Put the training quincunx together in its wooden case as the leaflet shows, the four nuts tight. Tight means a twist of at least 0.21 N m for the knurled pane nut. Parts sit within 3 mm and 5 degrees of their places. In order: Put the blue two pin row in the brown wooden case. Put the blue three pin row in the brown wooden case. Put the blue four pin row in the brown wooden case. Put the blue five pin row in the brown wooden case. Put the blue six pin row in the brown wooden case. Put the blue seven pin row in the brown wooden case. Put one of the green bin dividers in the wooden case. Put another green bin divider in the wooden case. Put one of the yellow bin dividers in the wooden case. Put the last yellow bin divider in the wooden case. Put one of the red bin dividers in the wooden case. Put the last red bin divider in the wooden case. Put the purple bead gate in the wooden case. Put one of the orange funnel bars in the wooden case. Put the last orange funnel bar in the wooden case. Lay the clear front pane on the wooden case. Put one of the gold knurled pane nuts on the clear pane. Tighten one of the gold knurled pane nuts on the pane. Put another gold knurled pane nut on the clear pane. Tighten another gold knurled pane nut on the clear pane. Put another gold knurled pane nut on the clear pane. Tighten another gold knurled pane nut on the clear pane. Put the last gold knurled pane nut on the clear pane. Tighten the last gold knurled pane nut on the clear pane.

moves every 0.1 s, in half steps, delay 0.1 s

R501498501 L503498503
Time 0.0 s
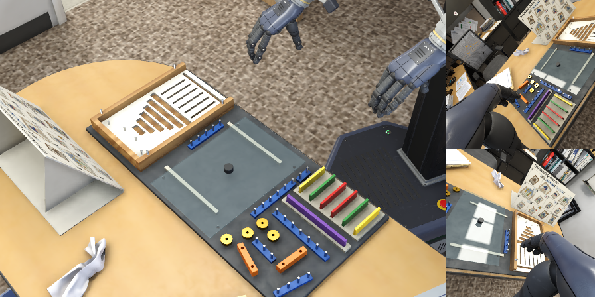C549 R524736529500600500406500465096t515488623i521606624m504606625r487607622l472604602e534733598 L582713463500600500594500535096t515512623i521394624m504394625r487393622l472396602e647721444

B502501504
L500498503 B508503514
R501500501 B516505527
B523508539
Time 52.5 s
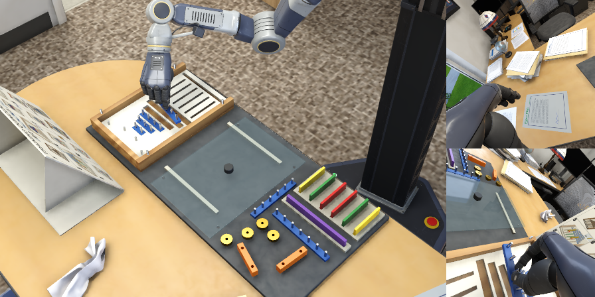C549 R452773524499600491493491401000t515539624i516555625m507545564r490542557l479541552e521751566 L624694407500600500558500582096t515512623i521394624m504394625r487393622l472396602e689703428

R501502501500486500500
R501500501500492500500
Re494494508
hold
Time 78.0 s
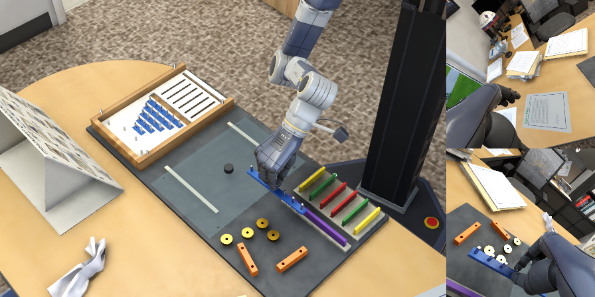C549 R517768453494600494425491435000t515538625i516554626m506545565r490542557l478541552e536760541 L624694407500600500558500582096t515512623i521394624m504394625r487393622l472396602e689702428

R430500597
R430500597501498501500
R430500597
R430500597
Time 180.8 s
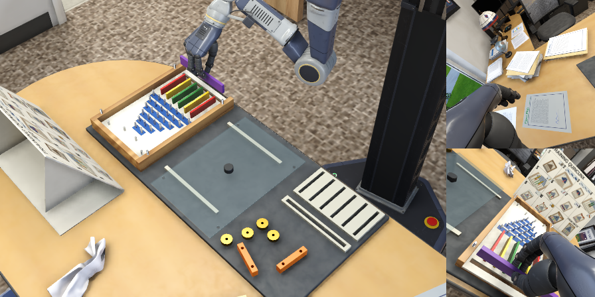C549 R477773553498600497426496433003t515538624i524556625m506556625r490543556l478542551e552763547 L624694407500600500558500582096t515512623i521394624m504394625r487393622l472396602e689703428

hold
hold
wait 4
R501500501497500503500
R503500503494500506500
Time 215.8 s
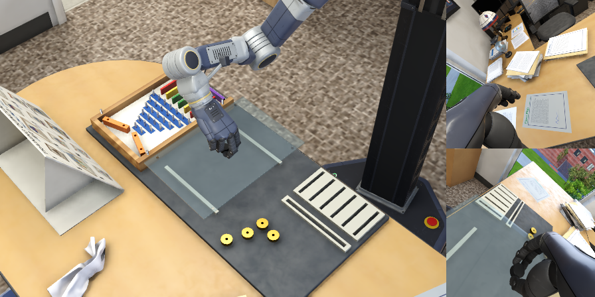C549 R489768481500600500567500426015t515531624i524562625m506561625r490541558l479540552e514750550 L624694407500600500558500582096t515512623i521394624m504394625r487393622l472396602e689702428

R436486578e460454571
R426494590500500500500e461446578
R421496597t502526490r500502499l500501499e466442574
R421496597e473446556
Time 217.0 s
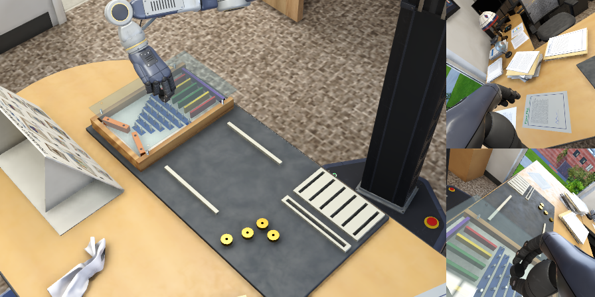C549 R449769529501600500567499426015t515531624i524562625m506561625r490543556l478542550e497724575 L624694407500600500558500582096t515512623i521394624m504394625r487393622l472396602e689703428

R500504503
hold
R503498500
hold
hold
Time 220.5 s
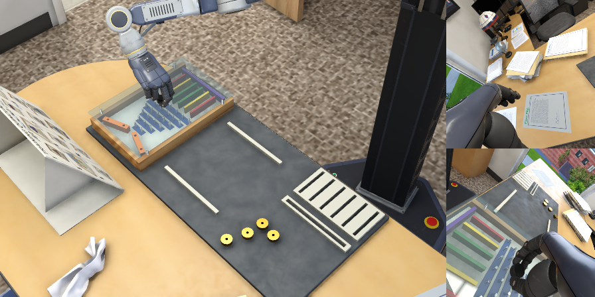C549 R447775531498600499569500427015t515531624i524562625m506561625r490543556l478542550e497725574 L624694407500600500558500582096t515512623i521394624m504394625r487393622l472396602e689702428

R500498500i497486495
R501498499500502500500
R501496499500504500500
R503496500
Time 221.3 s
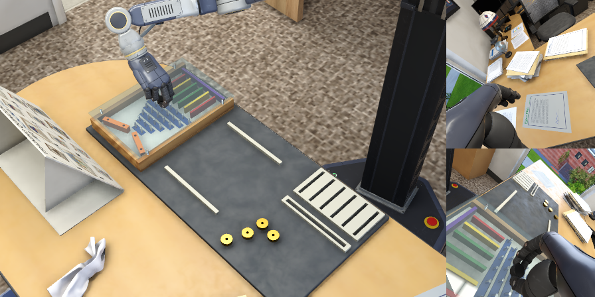C549 R447776531500600498569499428015t515531624i523562625m506561625r490543556l478542550e497725574 L624694407500600500558500582096t515512623i521394624m504394625r487393622l472396602e689702428

R500502500
R503506500
R503508500
R501506501
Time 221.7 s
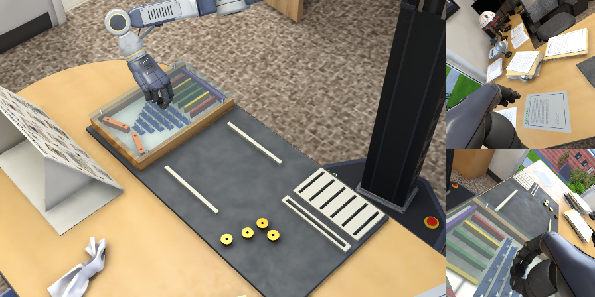C549 R447777530500600498569499428015t515531624i523562625m506561625r490543556l478542550e497725573 L624694407500600500558500582096t515512623i521394624m504394625r487393622l472396602e689702428

R501506501
R503504500
R503502500
hold
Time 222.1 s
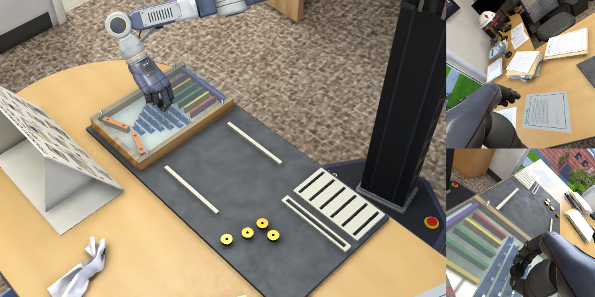C549 R447779530500600498569499428015t515531624i523562625m506561625r490543556l478542550e497726573 L624694407500600500558500582096t515512623i521394624m504394625r487393622l472396602e689702428

hold
Rt501516495i499491497m500492496
Rt500503499i500499499m500499499
Rt500499500i500501500m500501500
R501496501t500498500i499503500m500502500
R501494501t500497500i499503500m500503500
R503494500t500494500i500506500m500507500r500499501l500499501
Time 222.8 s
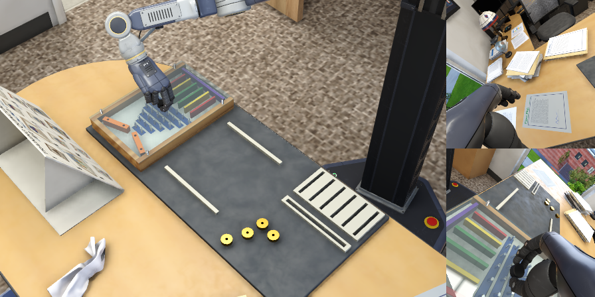C549 R447779530500600498569499428021t515528624i523565625m506563626r490543556l478542550e497726572 L624694407500600500558500582096t515512623i521394624m504394625r487393622l472396602e689703428

R504486502i500506500m500507500r500499502l501497503
R503478500501500499500t500497500i500503500r500498506l500499504
R507472487t500497500i500503500m500504500r500499504l500499503e496490504
R516470468500502500500m500502500r500499507l500500506
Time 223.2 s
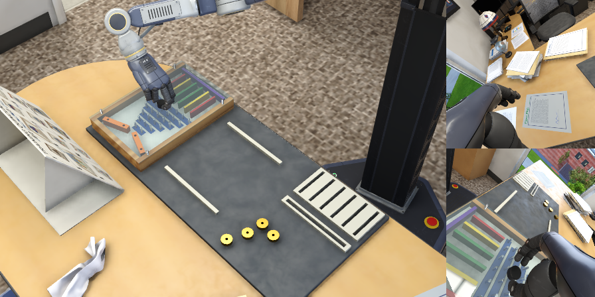C549 R447775530500600499569499428032t515523624i523570625m506571625r490541560l478540554e497725573 L624694407500600500558500582096t515512623i521394624m504394625r487393622l472396602e689703428

R525478445499506501500r500499505
R533490424500508500500r500499503
R540498406500512500500r500500502
R545500394500516500500r500500501e509526475
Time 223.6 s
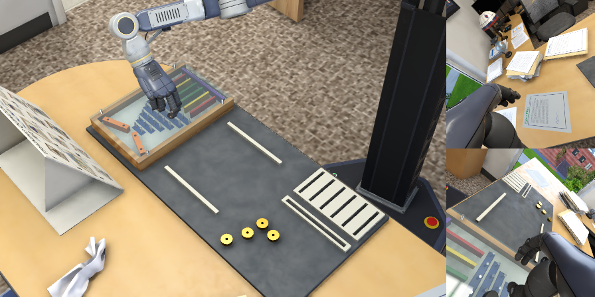C549 R452772519500600499566499425036t515521624i523572625m506572625r490540565l478539559e498727572 L624694407500600500558500582096t515512623i521394624m504394625r487393622l472396602e689702428

R549498389500520500500e508524473
R551498388499522499500e506526469
R551498388497524500500e505524465
R551498388499524501500
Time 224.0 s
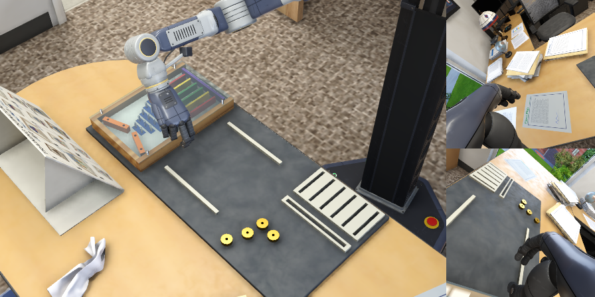C549 R464772491500600500553500415036t515521624i523572625m506572625r490540566l478540559e499733566 L624694407500600500558500582096t515512623i521394624m504394625r487393622l472396602e689703428

R549500389500526500500
R549500389500528500500
R548498388499528501500
R548498388499528501500e493500443
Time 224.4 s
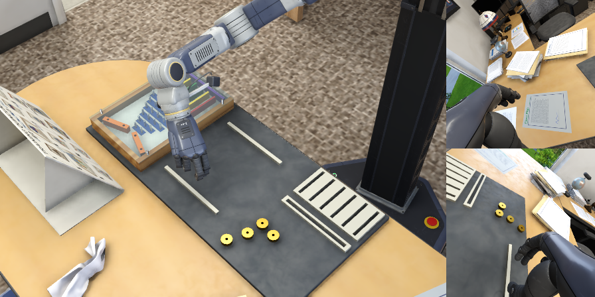C549 R475772466500600500535500406036t515521624i523572625m506572625r490540566l478540559e500737556 L624694407500600500558500582096t515512623i521394624m504394625r487393622l472396602e689702428

R549500389500526500500e490492438
R546500392500526500500e493492432
R541506403499524501500e499494435
R533514419499522501500e504496444
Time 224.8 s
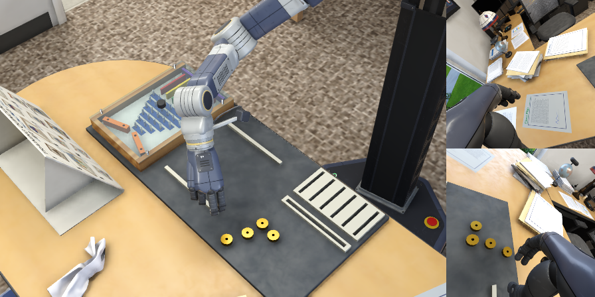C549 R486772441500600501515500401036t515521624i523572625m506572625r490540566l478540559e498736541 L624694407500600500558500582096t515512623i521394624m504394625r487393622l472396602e689702428

R524524444499520501500
R515530466499516501500
R506528483499512501500
R500520494499508501500
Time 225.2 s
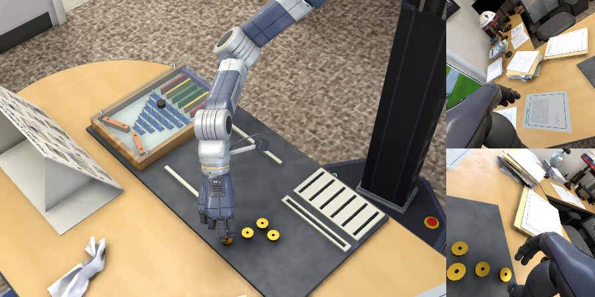C549 R491778429500600500502500400036t515521624i523572625m506572625r490540566l478540559e500736532 L624694407500600500558500582096t515512623i521394624m504394625r487393622l472396602e689702428

R500512500500504500500
R500506503500502500500
R500502503
hold
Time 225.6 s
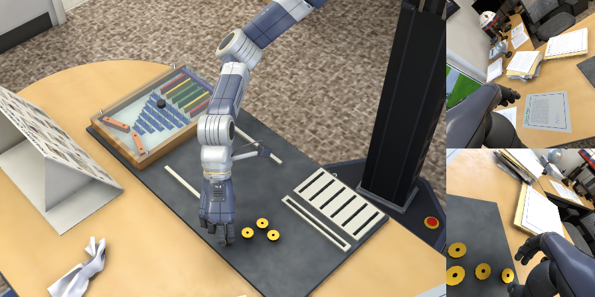C549 R491780429500600500499500400036t515521624i523572625m506572625r490540566l478540559e501738531 L624694407500600500558500582096t515512623i521394624m504394625r487393622l472396602e689702428

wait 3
R500506503
R500516503
R500526503
R500530503
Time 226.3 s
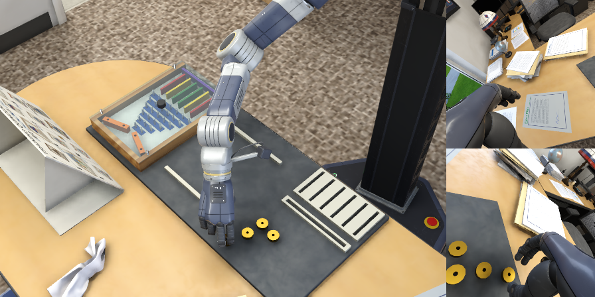C549 R491782429500600500499500400036t515521624i523572625m506572625r490540566l478540559e502738531 L624694407500600500558500582096t515512623i521394624m504394625r487393622l472396602e689702428

R500530503
R500526500t500504500i500496500m500495500
R501518501
R500510503t500504500i500496500m500495500
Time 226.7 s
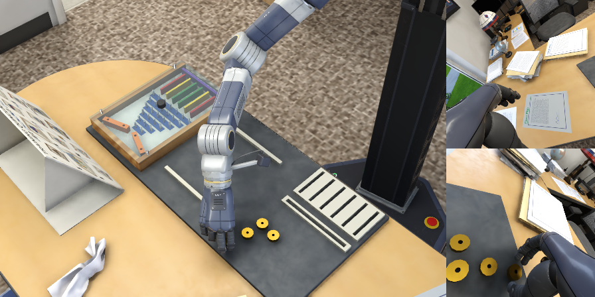C549 R491789429500600500499500400034t515522624i523571625m506571626r490540566l478540559e504740531 L624694407500600500558500582096t515512623i521394624m504394625r487393622l472396602e689702428

R500504503t500504500i500496500m500494500
Ri500496500m500495500
Rt500503500i500496500m500494500
Rt500499500i500496500m500500499
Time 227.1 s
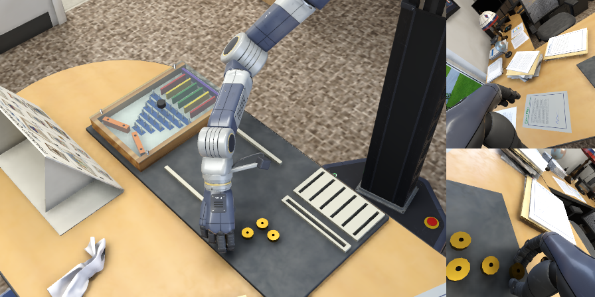C549 R491790429500600500499500400023t515527624i523566625m506565626r490540566l478540559e504741531 L624694407500600500558500582096t515512623i521394624m504394625r487393622l472396602e689702428

Ri500495500
Rt500504499i500499499m500496498
Rt501512498i499498499m500493499r500500498l501500499
Rr500500497l501500497
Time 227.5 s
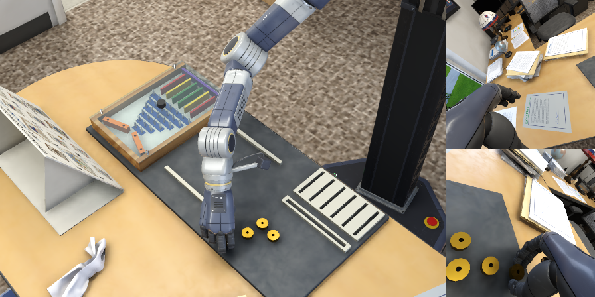C549 R491790429500600500499500400023t515525624i524563626m506564625r490540566l478540559e504741531 L624694407500600500558500582096t515512623i521394624m504394625r487393622l472396602e689702428

R500500503t501512497i499496499m499494498
Rt501512497i500495499m499493497r500500497l501500498
R500500503r500500497l500500498
Rl500500498
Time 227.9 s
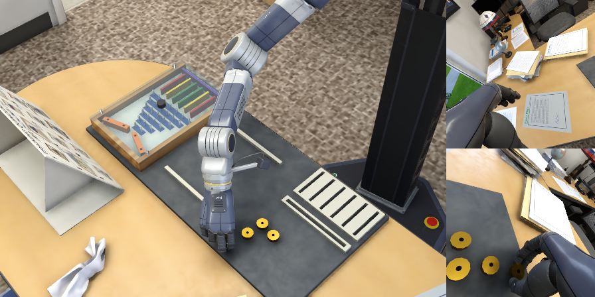C549 R491790429500600500499500400020t516528624i523563625m506563626r490540563l479540556e504741531 L624694407500600500558500582096t515512623i521394624m504394625r487393622l472396602e689702428

Rt500512497r500500497l500500498
hold
R500494503m500493497r500501497l500501498
R500486503
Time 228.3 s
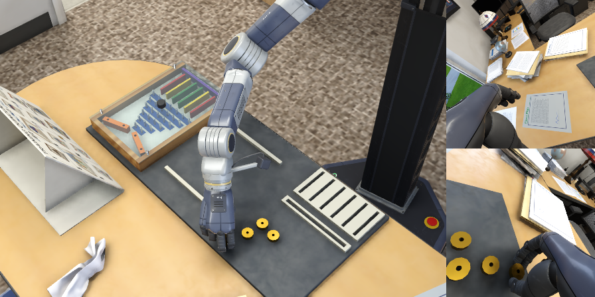C549 R491790429500600500499500400020t516528624i524563625m506563626r490540559l479540554e504741531 L624694407500600500558500582096t515512623i521394624m504394625r487393622l472396602e689702428

R499468501e486486500
R499448501r499501498l500501498
R497438506
R493438513
